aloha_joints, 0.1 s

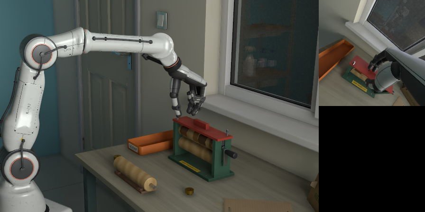R joints 29 7 89 -6 56 -29, 627 -259 980, 0 1 -100, 95 -32 -1, 38, tips 21 36 177, 34 96 178, 9 97 178, -14 57 94, -30 55 85. Torso joints 312. Base. Camera -837 -1188 1485, 78 56 -27, 58 -81 1
[0.503, 0.125, 1.555, -0.110, 0.975, -0.500, 0.28, 0.021, 0.036, 0.177, 0.034, 0.096, 0.178, 0.009, 0.097, 0.178, -0.014, 0.057, 0.094, -0.030, 0.055, 0.085, 0.312, 0.000, 0.000, 0.000]

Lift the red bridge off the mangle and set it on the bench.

[0.536, 0.218, 1.446, -0.133, 0.983, -0.475, 0.28, 0.021, 0.037, 0.176, 0.034, 0.096, 0.178, 0.009, 0.097, 0.178, -0.014, 0.057, 0.093, -0.031, 0.056, 0.084, 0.312, 0.000, 0.000, 0.000]
